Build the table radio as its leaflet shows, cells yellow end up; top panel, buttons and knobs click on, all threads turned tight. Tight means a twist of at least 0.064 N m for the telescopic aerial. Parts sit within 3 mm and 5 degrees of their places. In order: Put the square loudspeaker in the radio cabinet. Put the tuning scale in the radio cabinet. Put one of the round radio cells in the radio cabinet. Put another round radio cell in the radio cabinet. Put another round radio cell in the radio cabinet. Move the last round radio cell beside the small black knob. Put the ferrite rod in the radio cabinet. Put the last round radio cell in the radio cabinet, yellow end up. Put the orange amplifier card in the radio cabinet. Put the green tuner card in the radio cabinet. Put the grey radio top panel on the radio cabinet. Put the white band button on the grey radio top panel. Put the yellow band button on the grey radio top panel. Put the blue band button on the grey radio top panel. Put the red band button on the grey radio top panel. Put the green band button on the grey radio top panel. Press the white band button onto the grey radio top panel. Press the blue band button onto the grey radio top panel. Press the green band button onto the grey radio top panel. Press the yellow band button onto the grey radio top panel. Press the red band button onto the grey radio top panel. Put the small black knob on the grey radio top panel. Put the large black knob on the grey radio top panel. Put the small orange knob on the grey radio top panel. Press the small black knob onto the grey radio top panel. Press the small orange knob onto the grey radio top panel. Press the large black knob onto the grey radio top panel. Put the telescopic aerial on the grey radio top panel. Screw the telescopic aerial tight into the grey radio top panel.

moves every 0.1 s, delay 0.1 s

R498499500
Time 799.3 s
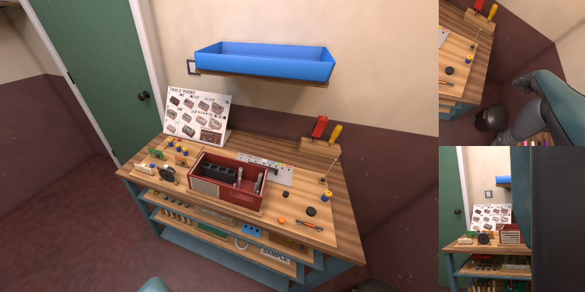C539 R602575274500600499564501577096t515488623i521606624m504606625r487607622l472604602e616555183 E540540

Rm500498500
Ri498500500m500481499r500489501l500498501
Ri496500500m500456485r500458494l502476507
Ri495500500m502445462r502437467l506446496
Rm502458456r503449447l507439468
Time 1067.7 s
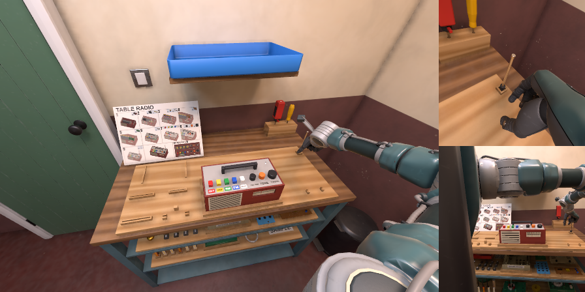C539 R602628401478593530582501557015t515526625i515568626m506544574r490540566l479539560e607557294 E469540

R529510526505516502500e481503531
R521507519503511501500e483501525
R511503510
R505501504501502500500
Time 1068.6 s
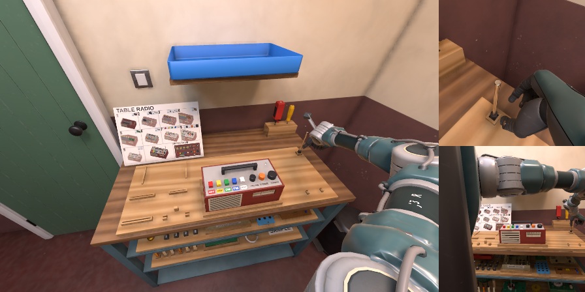C539 R612633411482591538591501542015t515526625i515568626m506544574r490540566l479539560e600559304 E469540

R494523508
R493525510
R494522508
R495517505
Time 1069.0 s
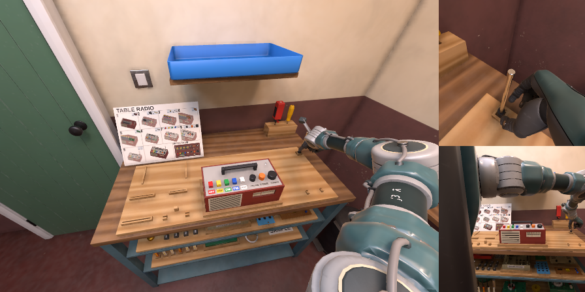C539 R610643415481591538591501542015t515526625i515568626m506544574r490540566l479539560e594563311 E469540

R497510502e487505512
R498505500
hold
R499499498
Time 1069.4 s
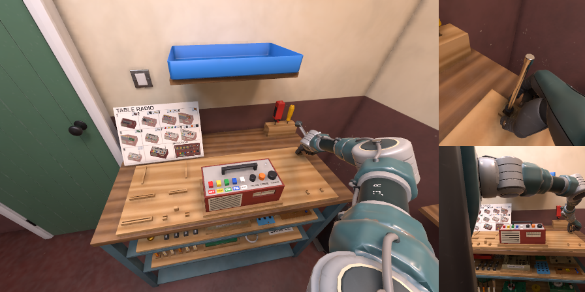C539 R609647417481591538591501542015t515526625i515568626m506544574r490540566l479539560e591564314 E469540

hold
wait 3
R499499497
R499498496
hold
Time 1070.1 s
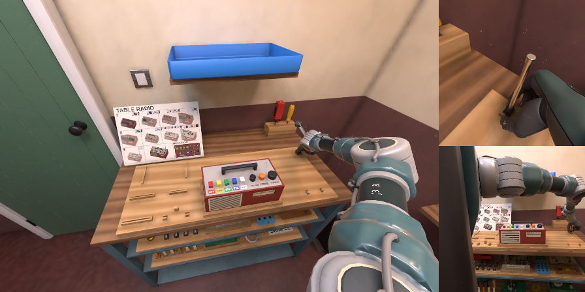C539 R609647417482591538591501542015t515526625i515568626m506544574r490540566l479539560e591564314 E469540

hold
hold
Rt500504500i500497500
Rt500507500i500494500
hold
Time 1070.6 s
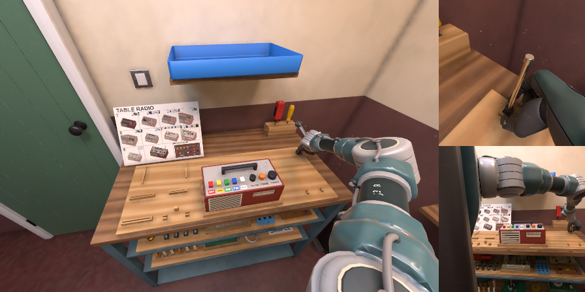C539 R609647417482591538591501542011t515529625i515565626m506544574r490540566l479539560e591564314 E469540

Rt500506500i500494500
Rt500505500i500494500
Rt500503500i501494500
Rt501504498i501495498r500500499
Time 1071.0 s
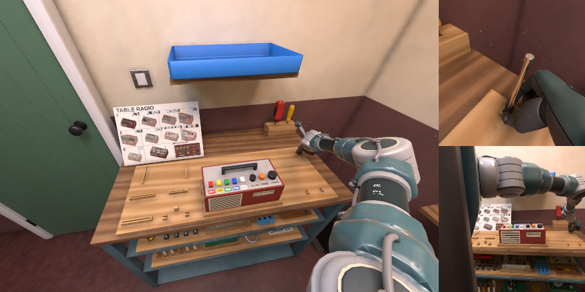C539 R609647417482591538591501542004t515533625i515561626m506544574r490540566l479539560e591564314 E469540

Rt501510496i502491496m500500498r500500498l500500498
Rt501515495i502486495m500500497r500500497
Rt501515495i502486495m500500497r500500497l501500497
R498497498m500500497r500500497
